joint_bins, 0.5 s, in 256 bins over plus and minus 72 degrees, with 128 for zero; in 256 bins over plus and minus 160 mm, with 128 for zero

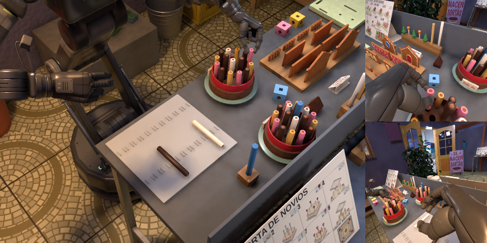R joints 24 64 -4 107 121 -63 5, 411 -247 1157, -15 78 -61, 88 39 28, 24, tips 15 27 124, 23 66 126, 7 66 125, -10 40 66, -21 39 60. L joints 9 30 -3 122 13 -80 80, 486 299 969, 47 -40 -79, -63 -77 2, 3, tips 16 -34 124, 16 -59 125, 6 -45 63, -10 -43 56, -21 -39 52. Torso joints 354. Base. Camera 1104 -602 1932, -45 42 -79, 68 73 0

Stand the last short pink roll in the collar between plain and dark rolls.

128 128 128 128 128 128 128 63 128 128 128 128 128 128 128 128 128 128 128 128 128 128 128 123 126 127 124 125 136 128 0 128 128 128 128 128 128 128 128 128 128 128 128 128 128 128 128 128 128 128
